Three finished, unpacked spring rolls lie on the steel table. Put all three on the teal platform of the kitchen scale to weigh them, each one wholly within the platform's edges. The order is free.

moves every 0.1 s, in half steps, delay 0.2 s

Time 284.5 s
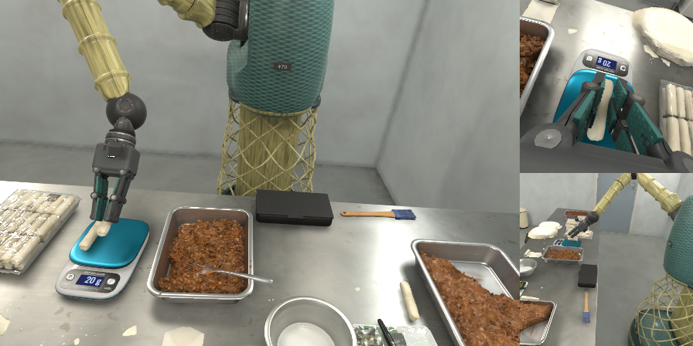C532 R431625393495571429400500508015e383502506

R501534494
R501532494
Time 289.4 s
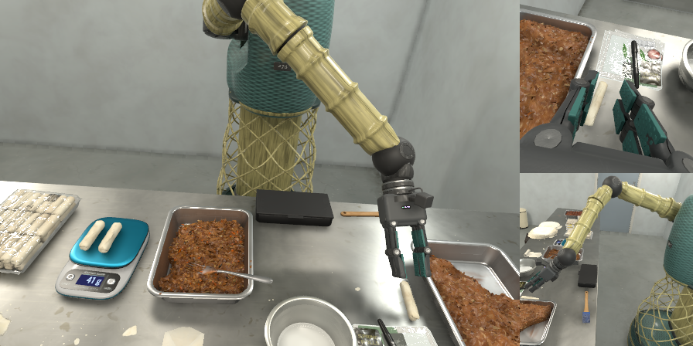C532 R589629370511569428401513498033e495520459

hold
hold
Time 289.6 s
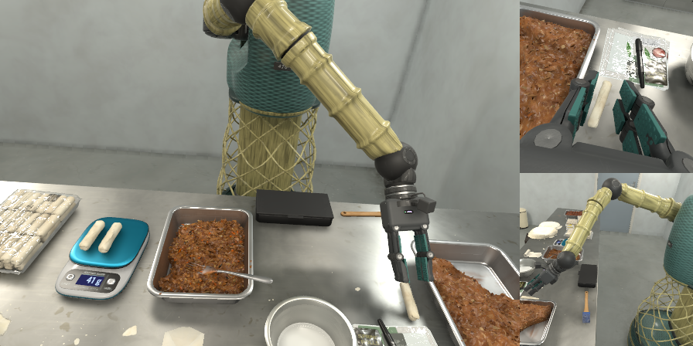C532 R590631370511568428401514498033e497522459

hold
hold
R498500500
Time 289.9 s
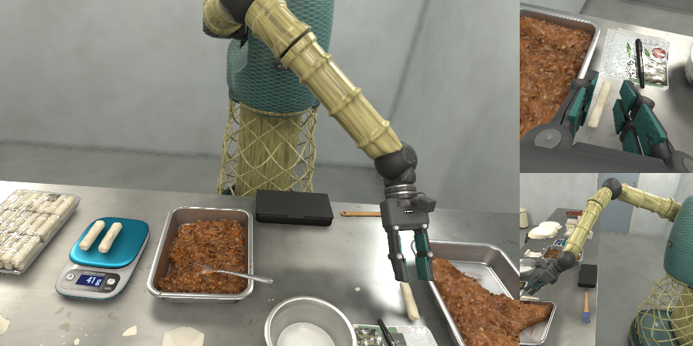C532 R590630370511568428401514498033e497522459

R496500501
hold
hold
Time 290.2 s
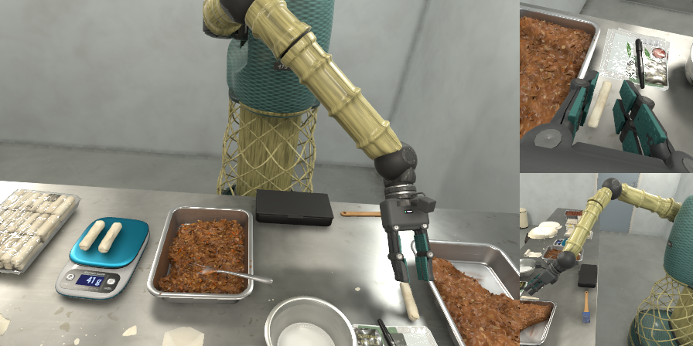C532 R590630370511568428401514498033e497522459

hold
R503514493500498500497
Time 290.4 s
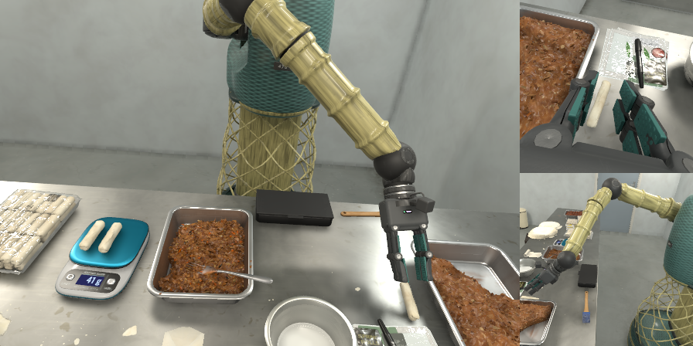C532 R589631370511568428401514498033e497522459

R506530487500498502500
R507538484
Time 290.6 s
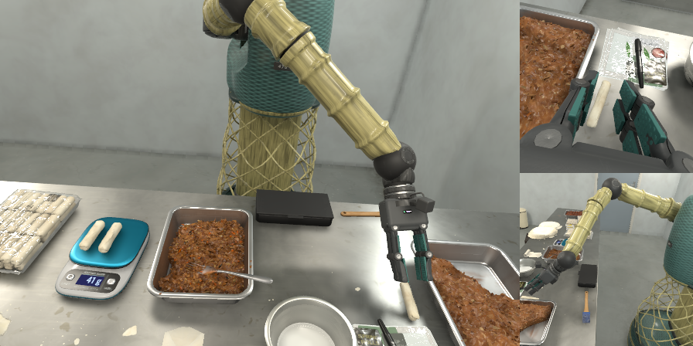C532 R590631369511568428401514498033e497522459

R508538486
R504530489
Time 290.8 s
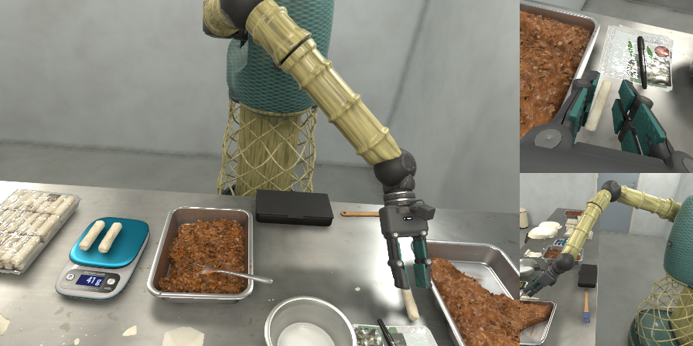C532 R590635368511569428401513497030e498525458

R500522492
R501514496500498502500
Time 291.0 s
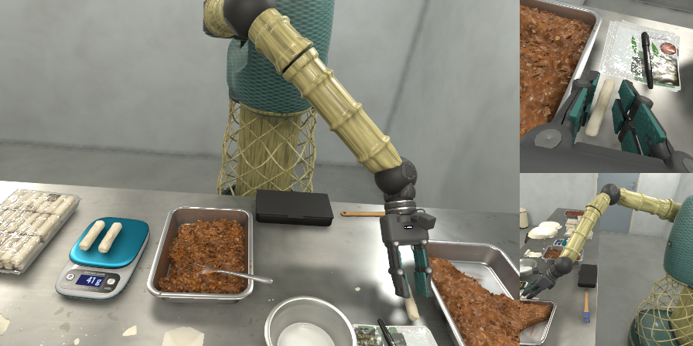C532 R591639366511569428401513497030e499529458

R502508498
hold
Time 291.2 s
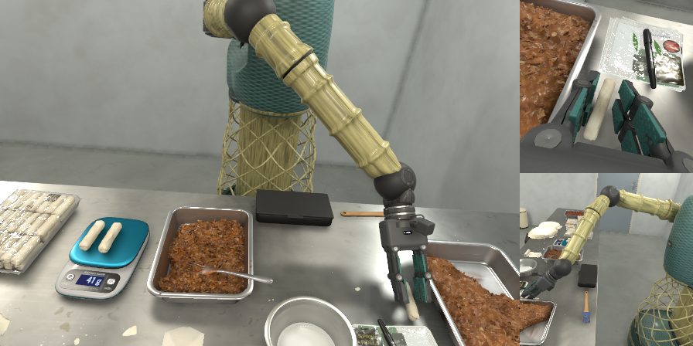C532 R591641365511569428401513497030e500532457

hold
R500500500500500500483
